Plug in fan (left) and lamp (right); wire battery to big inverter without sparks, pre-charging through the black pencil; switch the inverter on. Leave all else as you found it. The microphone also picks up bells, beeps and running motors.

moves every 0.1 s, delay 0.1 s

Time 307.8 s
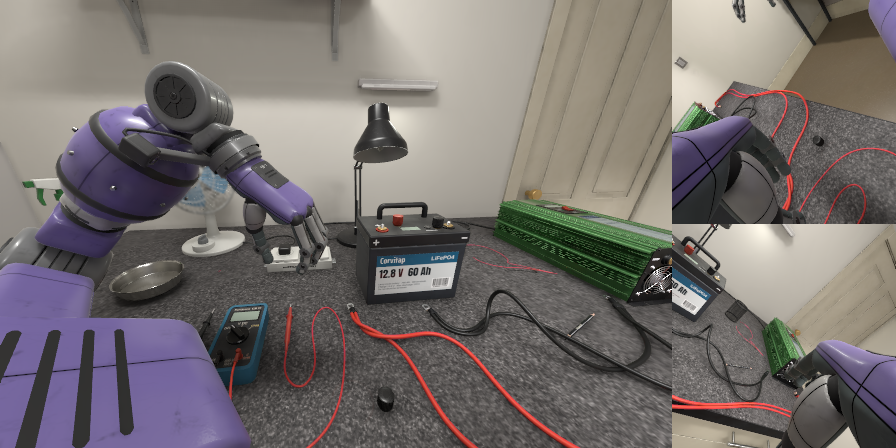C520 R606523248526593527523466591096t515488623i521606624m504606625r487607622e601528151 L483536322498598517404493526040t515481625i521426625m504425625r488425621e409536312 E546520

hold
hold
R500500500 Le502505502
Le503506503
hold
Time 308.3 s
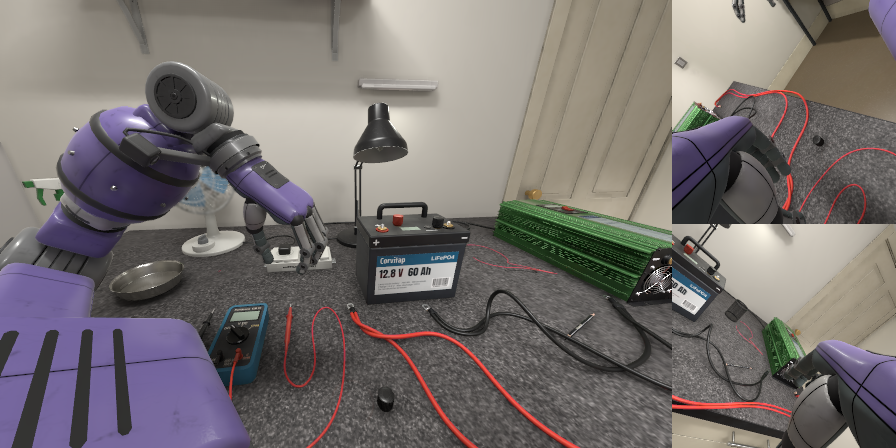C520 R607523248526593527524467591096t515488623i521606624m504606625r487607622e601528151 L483536322498598517404493526040t515481625i521426625m504425625r488425621e409536312 E546520

Le502505502
Le502505502
Le502505502
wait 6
Le503506503
Le503506503
Le503506503
hold
hold
hold
B501499502
B502496507
B504492514
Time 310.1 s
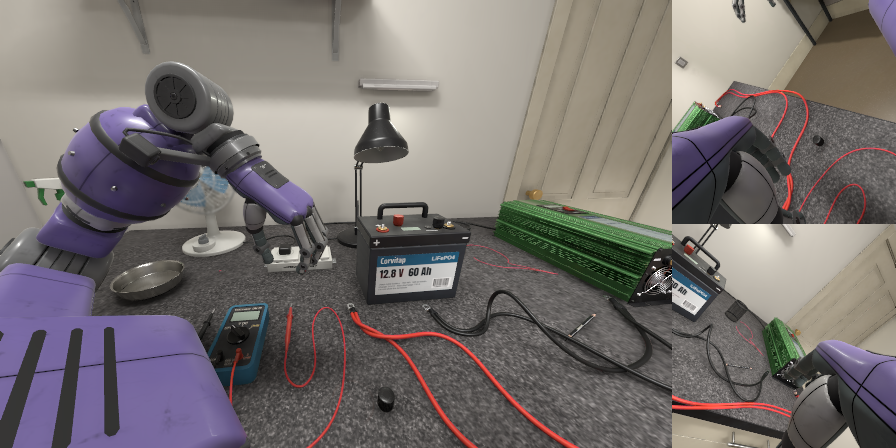C520 R607523248526593527524467591096t515488623i521606624m504606625r487607622e601528151 L483536322498598517404494526040t515481625i521426625m504425625r488425621e409536312 E546520

B506487523
B508483531
B510479538
B513476544
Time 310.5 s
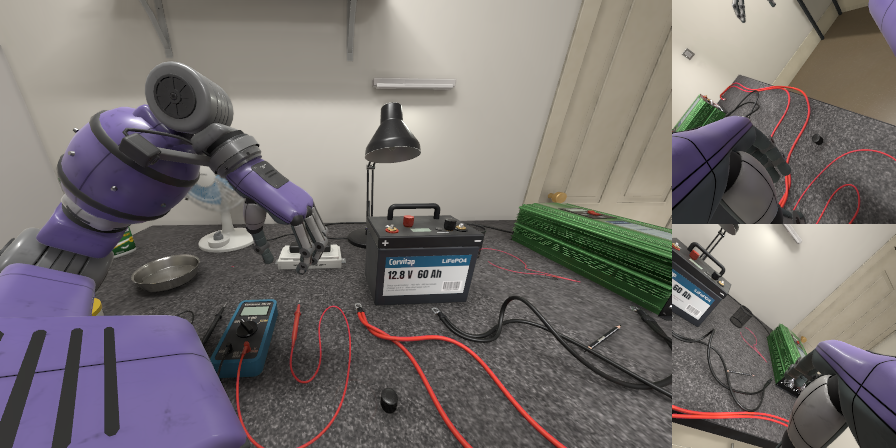C520 R607523248526593527524467591096t515488623i521606624m504606625r487607622e599528150 L483536322498598517404494526040t515481625i521426625m504425625r488425621e409536313 E546520

B515473550
B516470555
B517467560
B519465565
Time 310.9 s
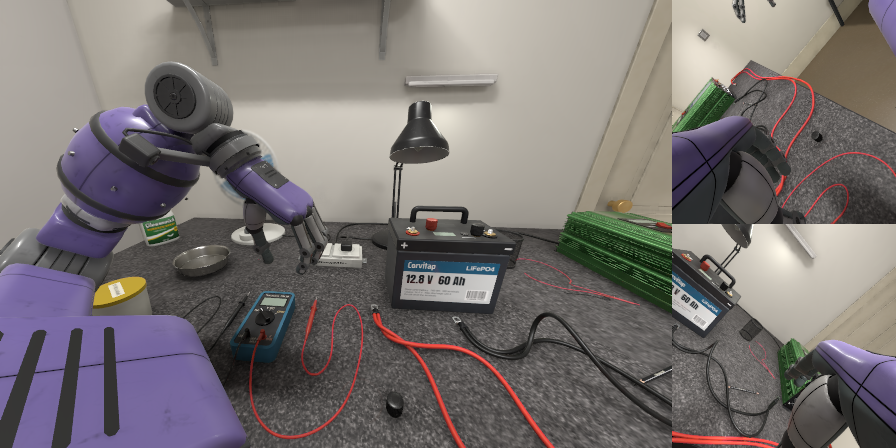C520 R607523248526593527524467591096t515488623i521606624m504606625r487607622e598528149 L483536322498598517404494526040t515481625i521426625m504425625r488425621e409536314 E546520

B520464568
B520464567
B521462570
B521462570
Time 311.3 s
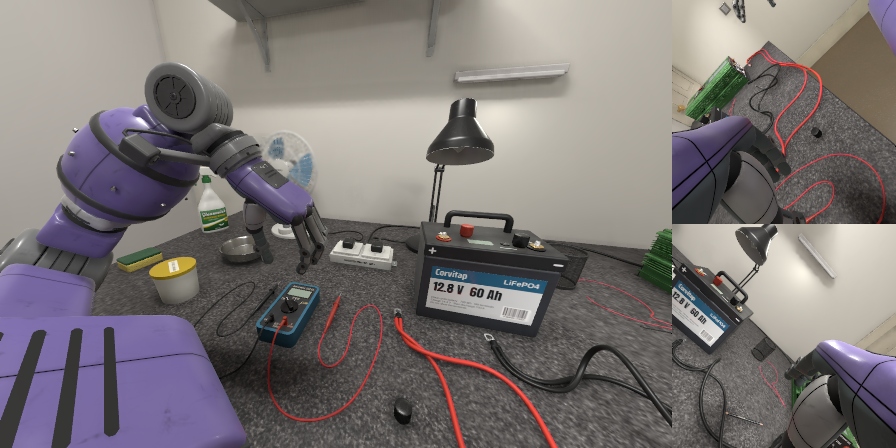C520 R607523248526593527524467591096t515488623i521606624m504606625r487607622e598528149 L483536322498598517404494526040t515481625i521426625m504425625r488425621e409536314 E546520

B521463571
B520464568
B519466564
B518467562
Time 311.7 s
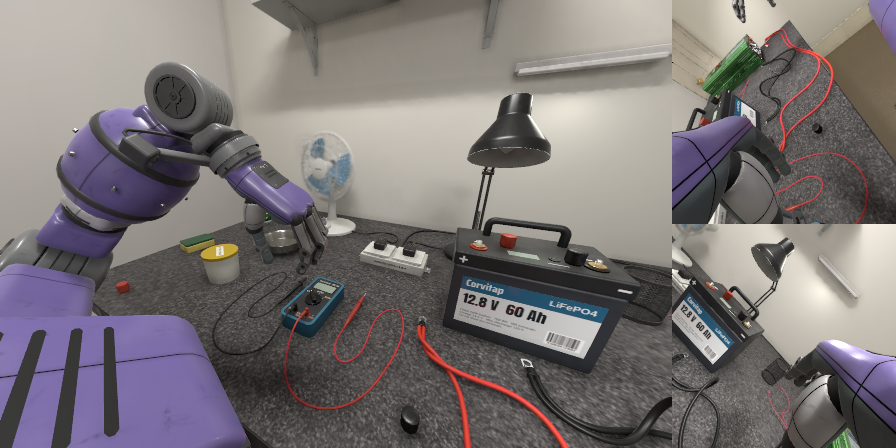C520 R607523248526593527524467591096t515488623i521606624m504606625r487607622e597528149 L483536322498598517404494526040t515481625i521426625m504425625r488425621e409536315 E546520

B516470556
B515472551
B513476544
B510479538
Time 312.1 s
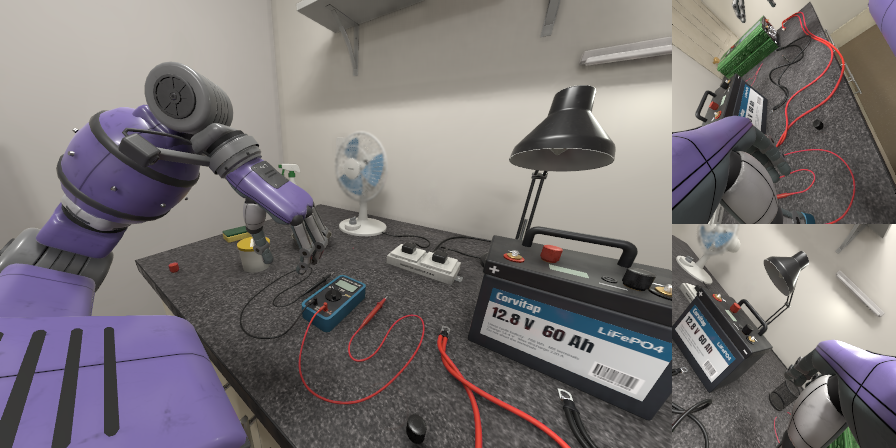C520 R606524248526593527524467591096t515488623i521606624m504606625r487607622e598528150 L483536322498598518404493526040t515481625i521426625m504425625r488425621e409536314 E546520

B508482533
B506487524
B505491517
B503495508
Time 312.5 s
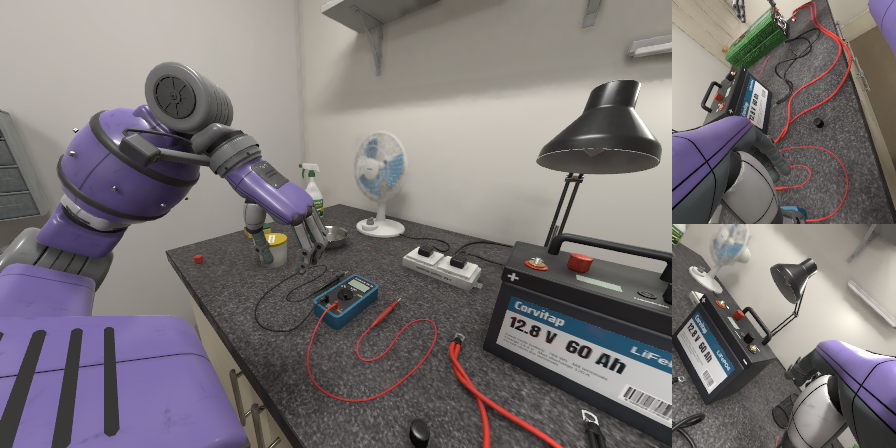C520 R607523248526593527524467591096t515488623i521606624m504606625r487607622e600528151 L483536322498598518404493526040t515481625i521426625m504425625r488425621e409536313 E546520

hold
hold
hold
hold
